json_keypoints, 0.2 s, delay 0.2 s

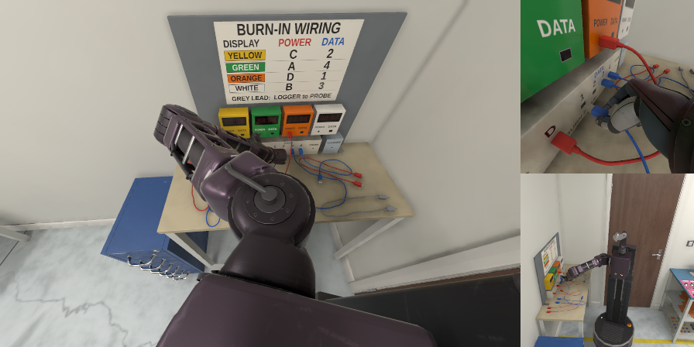R 109 -613 43, 19 -51 -84, -94 -35 0, 5, tips 14 27 104, 13 51 105, 6 38 52, -9 36 47, -18 35 43. Base. Head -78 52. Camera 66 -77 608, 13 -60 -79, -98 -21 0
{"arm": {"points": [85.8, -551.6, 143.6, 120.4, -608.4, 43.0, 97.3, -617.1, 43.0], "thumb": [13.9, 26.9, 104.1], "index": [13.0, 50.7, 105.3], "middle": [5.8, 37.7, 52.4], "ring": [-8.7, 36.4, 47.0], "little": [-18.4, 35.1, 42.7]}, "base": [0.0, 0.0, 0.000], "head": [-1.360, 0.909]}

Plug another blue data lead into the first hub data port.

{"arm": {"points": [94.7, -556.7, 148.5, 120.4, -613.8, 45.7, 101.1, -619.2, 45.8], "thumb": [15.2, 36.8, 101.0], "index": [14.3, 40.3, 101.7], "ring": [-9.0, 35.8, 46.8], "little": [-18.1, 35.1, 42.7]}, "base": [0.1, -0.1, 0.000]}
